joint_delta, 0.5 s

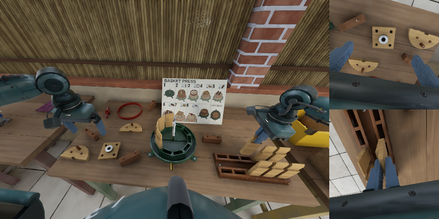R joints 75 71 -75 110 -94 92 -51, 416 -348 189, 1 1 -100, 100 -3 1, 7. L joints 114 77 -110 123 96 -90 45, 358 329 235, 0 0 -100, 0 100 0, 110. Torso joints 436. Base. Camera 114 8 574, 76 7 -64, 9 -100 0

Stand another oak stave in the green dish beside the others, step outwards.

R529294510564501574827493 L501500500500501500500500
